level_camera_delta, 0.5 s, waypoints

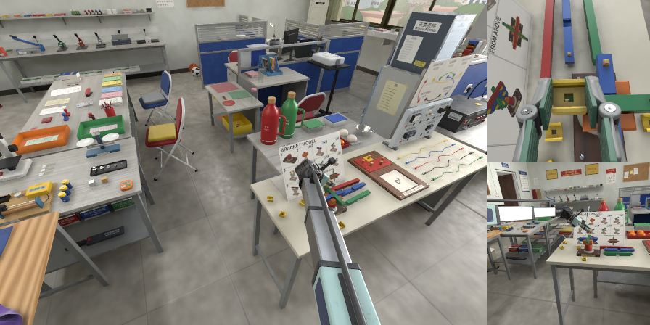R 426 752 780, 70 63 33, 43 0 -90, 31. Base. Camera 925, 0 63 78, 100 0 0

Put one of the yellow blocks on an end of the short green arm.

R500510504500501500470 B500500500
